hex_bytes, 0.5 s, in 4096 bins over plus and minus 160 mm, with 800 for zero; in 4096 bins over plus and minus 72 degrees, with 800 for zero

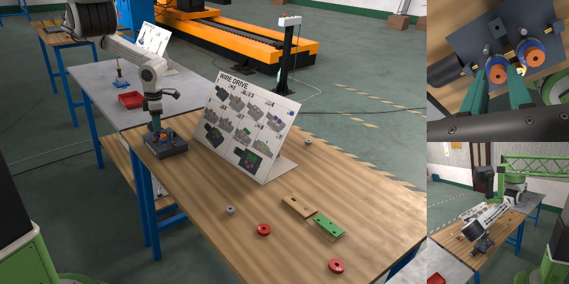R -226 605 1106, 0 100 0, 28 0 -96, 29. Base. Camera 695, 0 52 85, 100 0 0

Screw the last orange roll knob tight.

8008008008028011E7AFE800800800
